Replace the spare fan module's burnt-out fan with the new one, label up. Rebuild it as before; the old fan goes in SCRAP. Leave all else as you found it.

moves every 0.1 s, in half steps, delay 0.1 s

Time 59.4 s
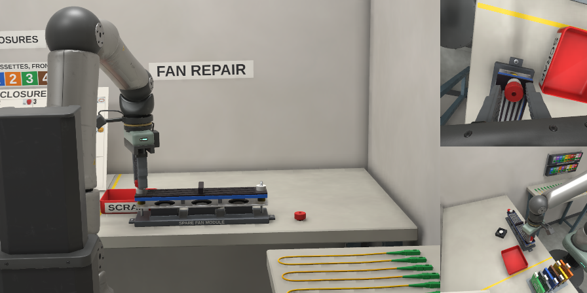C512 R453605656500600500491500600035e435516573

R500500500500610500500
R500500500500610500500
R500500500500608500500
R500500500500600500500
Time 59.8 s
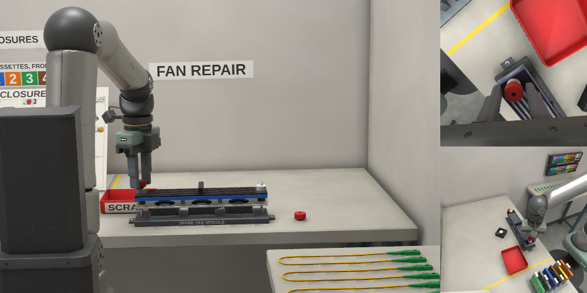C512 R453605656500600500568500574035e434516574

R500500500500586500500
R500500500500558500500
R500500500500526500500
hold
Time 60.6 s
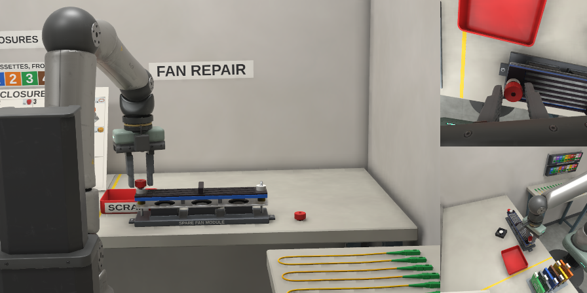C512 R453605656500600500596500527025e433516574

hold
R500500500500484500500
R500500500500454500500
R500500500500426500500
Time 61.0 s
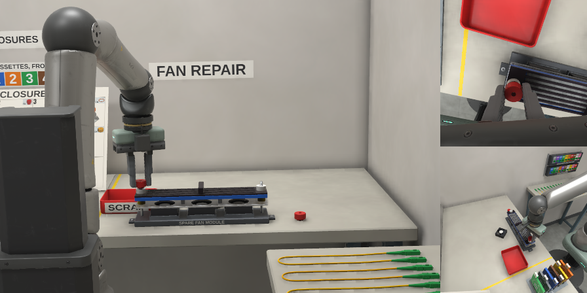C512 R453605656500600500591500542025e433516574

R500500500500406500500
R500498500500394500500
R500498500500390500500
R500498500500392500500
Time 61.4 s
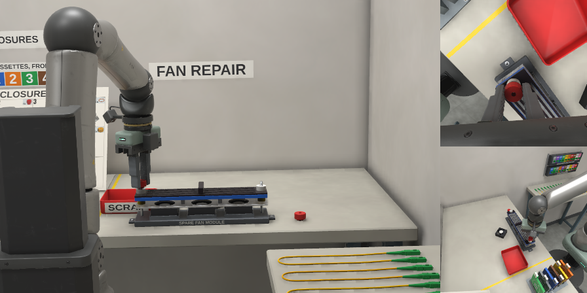C512 R453605656500600500536500593025e434516574

R500500500500392500500
R500500500500390500500
R500500500500390500500
R500498500500390500500
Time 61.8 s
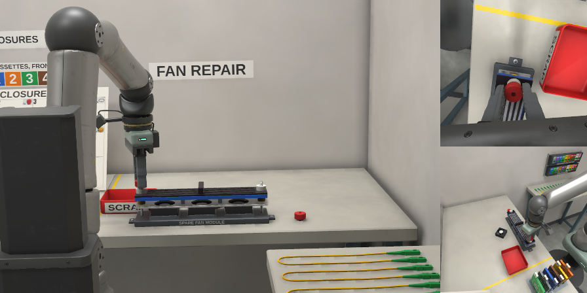C512 R453605656500600500455500590025e435516573

R500498500500390500500
R500498500500392500500
R500500500500392500500
R500500500500392500500
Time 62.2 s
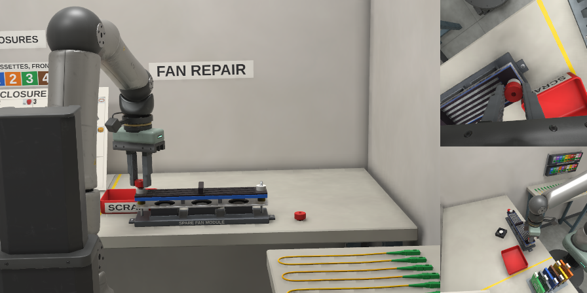C512 R453605657500600500407500537025e435516573

R500500500500390500500
R500498500500390500500
R500498500500392500500
R500498500500392500500
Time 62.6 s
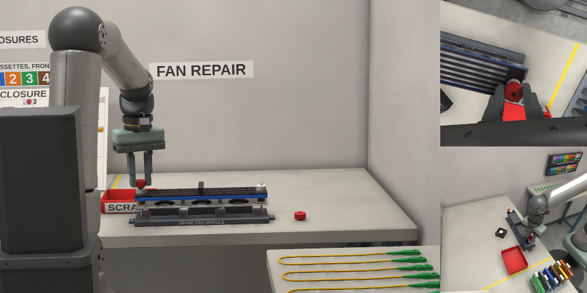C512 R453605657500600500410500457025e436516573

R500500500500390500500
R500500500500390500500
R500500500500390500500
R502498499500390500500
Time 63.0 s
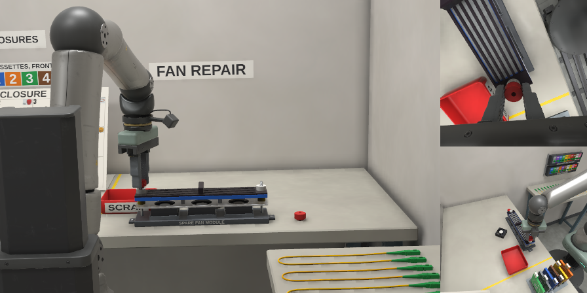C512 R453605656500600500471500404025e437516573

R500498500500392500500
R500498500500400500500
R500500500500414500500
R500500500500442500500
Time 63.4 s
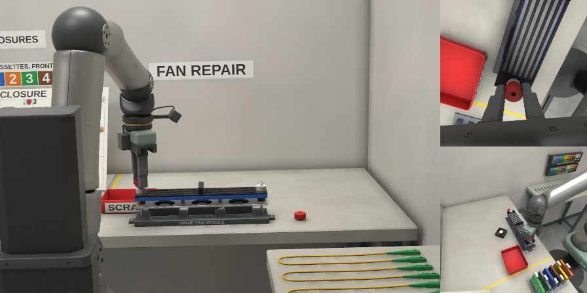C512 R453605656500600500553500415025e438516573

R500500500500474500500
hold
hold
R500500500500500500510
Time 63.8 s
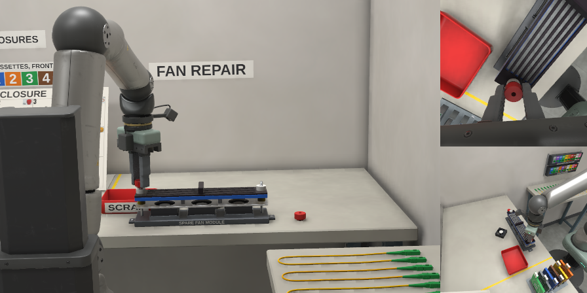C512 R453605656500600500563500422025e438516573

hold
hold
hold
R500500500500506500500
R500500500500530500500
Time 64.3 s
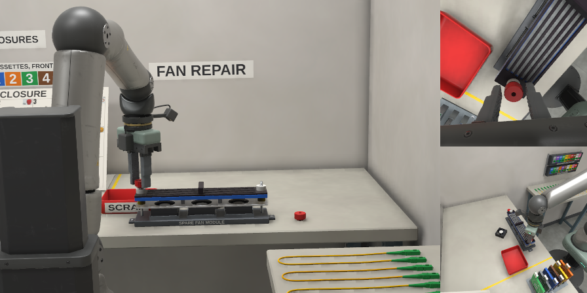C512 R453605656500600500562500422035e438516573

R500500500500560500500
R500500500500584500500
R500500500500600500500
R502500499499608498500
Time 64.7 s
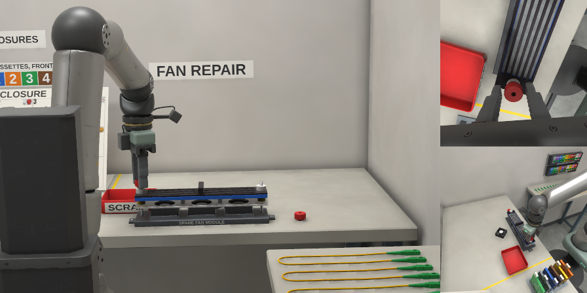C512 R453605656500600500517500401035e437516573

R500500500499610498500
R500500500500610500500
R500500500501608502500
R500500500500608500500
